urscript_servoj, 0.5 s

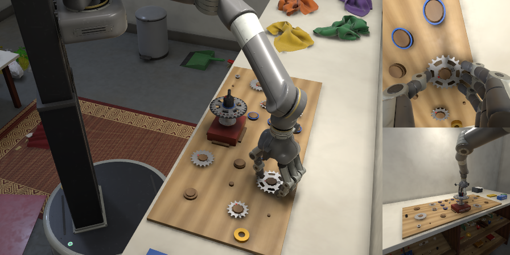R joints 20 96 -67 63 62 78 -46, 480 -531 42, 0 0 -100, 51 -86 0, 70, tips 0 -46 176, 30 41 178, 0 48 178, -30 40 178. Torso joints 919. Base. Camera 23 -1267 924, 21 74 -64, 96 -28 -1
servoj([0.3558, 1.6691, -1.1607, 1.1068, 1.0807, 1.3663, -0.8063])
rq_move(138)
set_thumb([0.000, -0.046, 0.176])
set_index([0.030, 0.041, 0.178])
set_middle([0.000, 0.048, 0.178])
set_ring([-0.030, 0.040, 0.178])
set_torso([0.919])
set_base([0.000, 0.000, 0.0000])

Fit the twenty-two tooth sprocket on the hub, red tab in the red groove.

servoj([0.3592, 1.6725, -1.1586, 1.1042, 1.0850, 1.3617, -0.8085])
rq_move(170)
set_thumb([0.000, -0.032, 0.174])
set_index([0.030, 0.033, 0.177])
set_middle([0.000, 0.041, 0.177])
set_ring([-0.030, 0.032, 0.177])
set_base([0.000, 0.000, -0.0003])
